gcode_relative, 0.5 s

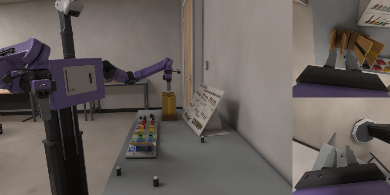R 372 -340 300, 0 0 -100, -94 33 0, 30. L 238 756 219, 0 0 -100, 52 -85 0, 30. Base. Camera 1041 -674 472, -58 80 -19, 81 58 -5

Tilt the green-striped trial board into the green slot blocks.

T2 G91 G1 X0.1 Y-6.6 Z-40.8 A0.0 B0.5 C-0.5 S25.1
